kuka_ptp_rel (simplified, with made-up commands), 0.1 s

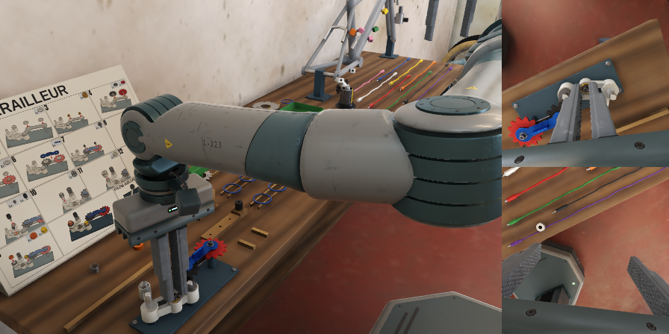R joints 123 94 -92 130 -71 114 -106, 326 -500 1009, 0 0 -100, -56 -83 0, 128. L joints 60 96 -67 98 92 -83 165, 400 688 837, -1 0 -100, 29 96 0, 12. Torso joints 604. Base. Camera 3 1075 1323, 49 -74 -46, -83 -56 0

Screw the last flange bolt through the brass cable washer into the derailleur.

L: PTP_REL {A1 -0.05, A2 0.04, A3 -0.04, A4 0.03, A5 0.01, A6 0.10, A7 -0.01}
